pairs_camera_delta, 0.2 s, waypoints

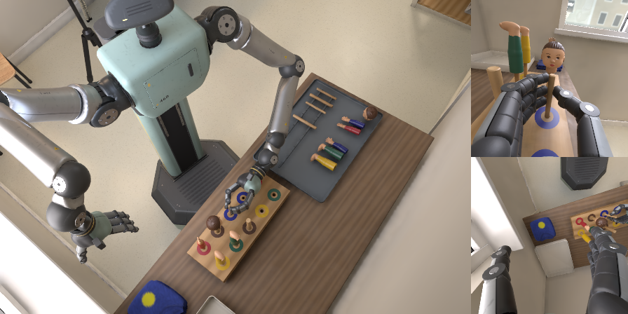R -340 220 1023, 6 43 90, 76 -60 24, 126, tips 0 -75 145, 23 74 147, 0 74 147, -23 74 147. L -15 182 1408, -60 76 -25, -80 -54 28, 5, tips 0 13 145, 23 -9 146, 0 -10 146, -23 -10 146. Base. Camera 1454, -6 -44 -90

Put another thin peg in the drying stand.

R: position x=+0 y=+0 z=+0 rotation rx=-0.1 ry=+0.0 rz=+0.0 index index_x=+0 index_y=+0 index_z=+0 middle middle_x=+0 middle_y=+0 middle_z=+0 ring ring_x=+0 ring_y=+0 ring_z=+0 | L: position x=+0 y=+2 z=+3 grip=-5 thumb thumb_x=+0 thumb_y=-7 thumb_z=-3 index index_x=+0 index_y=+4 index_z=-2 middle middle_x=+0 middle_y=+5 middle_z=-2 ring ring_x=+0 ring_y=+4 ring_z=-1 | base forward=+0 left=+0 turn_left=+0.0
